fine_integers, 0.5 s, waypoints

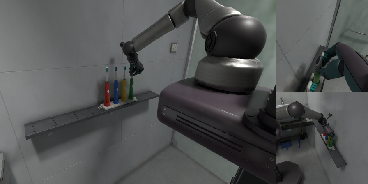R 633 -195 202, 48 -5 -87, -4 -100 4, 5, tips 15 36 125, 26 54 127, 6 56 125, -10 43 56, -22 42 51. Base. Camera -24 394 415, 66 -66 -37, -69 -72 6
63299,-19468,20217,29957,-461,7742,459,1502,3550,12473,2555,5439,12653,621,5581,12505,-981,4290,5608,-2151,4162,5114,0,0,0

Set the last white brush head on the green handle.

63291,-19538,20436,29953,-456,7735,1492,1498,2940,12486,2541,6047,12668,626,6132,12499,-997,4239,5680,-2192,4118,5177,4,13,0
